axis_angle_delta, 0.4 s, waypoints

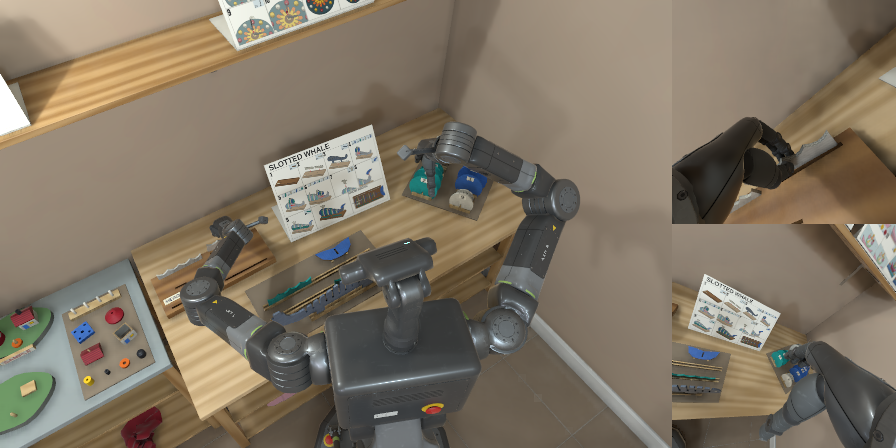R 409 -156 516, 0 0 -100, 100 0 0, 96, tips 15 -12 123, 21 106 124, 4 106 125, -13 107 122, -28 104 102. L 651 441 68, 14 19 -97, -87 -44 -21, 1, tips 15 -38 124, 24 -53 125, 7 -54 125, -10 -42 56, -22 -42 51. Base. Camera -367 140 1360, 62 -5 -79, -14 -99 -4

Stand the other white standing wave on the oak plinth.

right position: 0.0 0.0 0.0; rotation: 1.00 -0.05 0.02 0.1
left position: -0.4 0.2 -0.5; rotation: -0.05 0.06 -1.00 2.0; gripper: 0.0; thumb: 0.2 -1.5 -0.6; index: -0.2 0.8 -0.3; middle: -0.1 0.6 -0.3; ring: 0.0 0.0 0.0; little: 0.1 0.0 0.0
